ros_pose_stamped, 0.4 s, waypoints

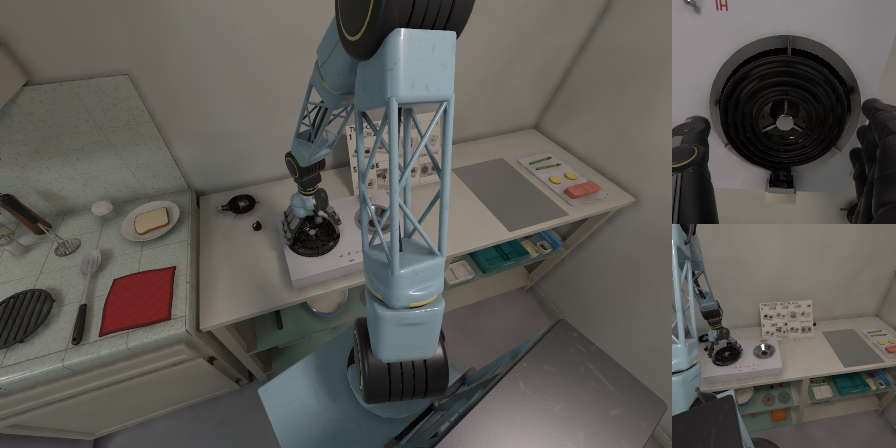R 551 -105 119, 2 -2 -100, 27 96 -1, 152, tips 0 -91 177, 30 88 179, 0 91 178, -30 90 178. Camera 5 161 841, 54 -36 -76, -55 -83 0
pose: {position: {x: 0.5508, y: -0.1045, z: 0.1185}, orientation: {x: 0.136, y: 0.991, z: -0.006, w: 0.012}}
gripper: {position: 0.1523}
thumb: {thumb_x: 0.0000, thumb_y: -0.0915, thumb_z: 0.1767}
index: {index_x: 0.0303, index_y: 0.0885, index_z: 0.1790}
middle: {middle_x: 0.0000, middle_y: 0.0906, middle_z: 0.1781}
ring: {ring_x: -0.0303, ring_y: 0.0896, ring_z: 0.1784}

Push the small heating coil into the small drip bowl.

pose: {position: {x: 0.5508, y: -0.1045, z: 0.1204}, orientation: {x: 0.136, y: 0.991, z: -0.006, w: 0.011}}
thumb: {thumb_x: 0.0000, thumb_y: -0.0925, thumb_z: 0.1758}
index: {index_x: 0.0303, index_y: 0.0903, index_z: 0.1784}
middle: {middle_x: 0.0000, middle_y: 0.0914, middle_z: 0.1784}
ring: {ring_x: -0.0303, ring_y: 0.0904, ring_z: 0.1786}
